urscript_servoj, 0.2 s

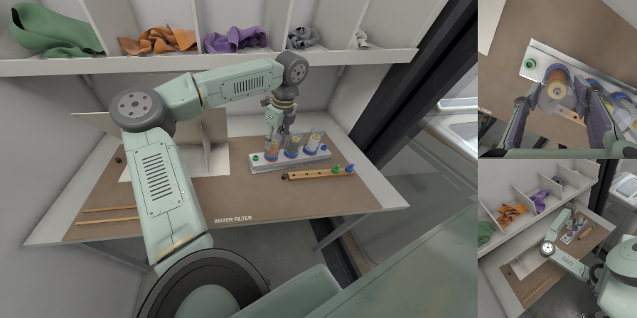R joints -10 110 81 100 69 95 -104, 583 -334 920, 0 0 -100, 21 -98 0, 52. Torso joints 577. Base. Head -24 47. Camera 228 -32 1306, 62 -28 -73, -41 -91 0
servoj([-0.1751, 1.9192, 1.4193, 1.7404, 1.2004, 1.6525, -1.8216])
rq_move(144)
set_torso([0.577])
set_base([0.000, 0.000, 0.0000])
set_head([-0.4205, 0.8208])

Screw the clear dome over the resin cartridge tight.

servoj([-0.1651, 1.8498, 1.3788, 1.7486, 1.2588, 1.7023, -1.3572])
rq_move(156)
set_torso([0.579])
set_base([0.000, 0.000, -0.0002])
